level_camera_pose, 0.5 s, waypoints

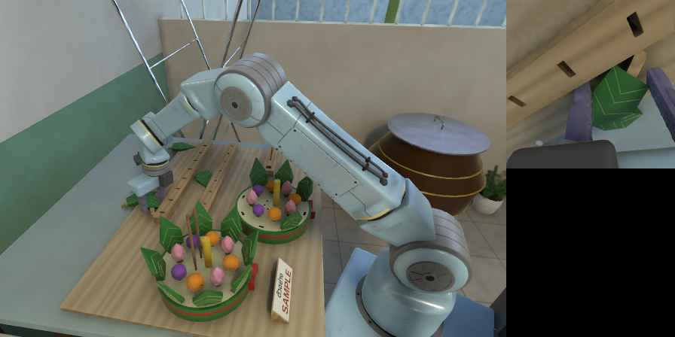R -252 513 605, -6 99 -8, -50 -10 -86, 48. Base. Camera 547, 0 56 83, 100 -1 0
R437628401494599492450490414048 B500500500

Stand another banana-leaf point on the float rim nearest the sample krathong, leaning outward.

R437623401494600492453490412041
